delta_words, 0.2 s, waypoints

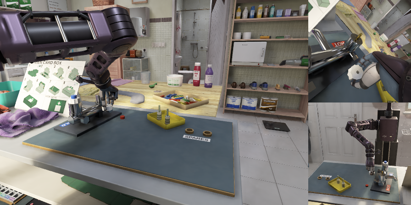R -203 260 786, 0 100 0, 17 0 99, 37, tips 13 14 104, 20 64 105, 5 62 105, -8 34 51, -17 33 46. Base. Camera 1155, 0 30 95, 100 1 0

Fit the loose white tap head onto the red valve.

R left 17 up 48 away 28 tipaway 0 close 15t502517497i499490499m500492498r500500498l500500498 B500500500
